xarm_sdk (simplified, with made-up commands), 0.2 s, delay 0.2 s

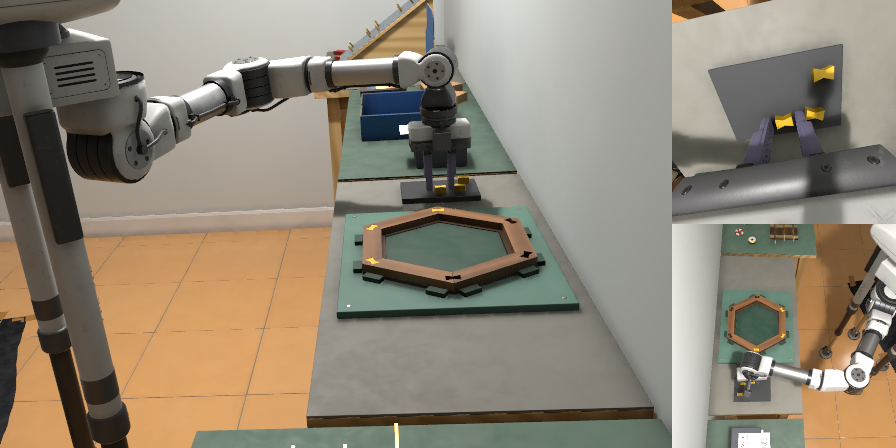R 822 -97 851, 0 0 -100, 84 -54 0, 30. Camera -61 -1130 1327, 49 79 -38, 83 -55 -7
arm.set_servo_cartesian([821.6, -96.8, 850.9, 179.9, -0.1, 57.2])
arm.set_gripper_position(232)

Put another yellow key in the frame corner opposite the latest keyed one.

arm.set_servo_cartesian([821.6, -96.9, 850.7, 179.9, -0.1, 57.2])
arm.set_gripper_position(77)
